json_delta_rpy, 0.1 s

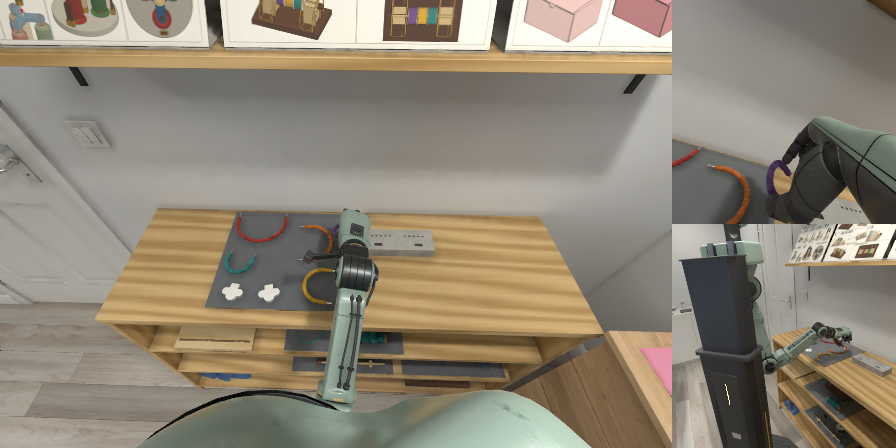R 500 -408 118, 48 -18 -86, 49 -76 44, 33, tips 19 20 148, 19 91 150, 8 53 83, -14 50 74. Base. Head -40 49. Camera 90 -50 788, 50 -41 -76, -64 -77 0

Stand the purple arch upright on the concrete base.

{"arm": {"position": {"x": -8.5, "y": -13.1, "z": 1.6}, "rotation": {"roll": 1.9, "pitch": -2.6, "yaw": -5.2}, "grip": 0.16}}
